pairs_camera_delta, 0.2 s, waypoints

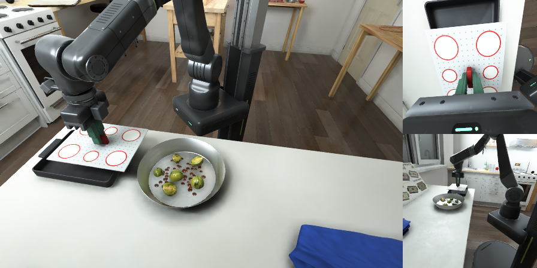R -284 10 554, -2 75 66, 17 -65 74, 12. Camera 1280, 3 -75 -66

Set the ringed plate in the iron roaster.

position x=-47 y=+12 z=+18 rotation rx=+0.1 ry=-0.4 rz=-0.3 grip=-12
